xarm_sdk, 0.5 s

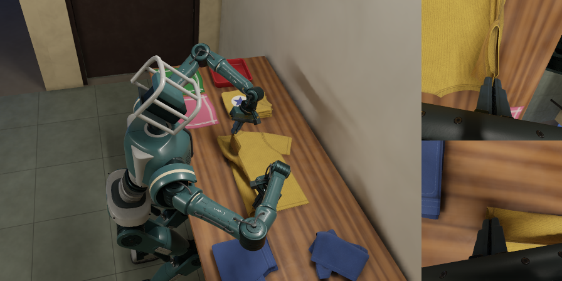R 374 -233 65, -32 0 -95, -32 94 10, 2. L 391 134 131, -34 0 -94, -94 0 34, 3. Base. Camera -114 -1090 1384, 22 67 -71, 96 -26 5
right.set_servo_cartesian([374.1, -232.6, 65.0, 173.7, -17.6, -159.3])
right.set_gripper_position(18)
left.set_servo_cartesian([391.2, 133.5, 131.3, 160.0, 0.2, -90.2])
left.set_gripper_position(24)
base.move(0.0, 0.0, 0.0)

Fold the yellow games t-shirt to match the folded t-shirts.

right.set_servo_cartesian([348.7, -232.4, 76.3, 176.1, -12.0, -160.3])
right.set_gripper_position(0)
left.set_servo_cartesian([332.0, 130.8, 167.8, 168.0, 0.2, -90.2])
left.set_gripper_position(40)
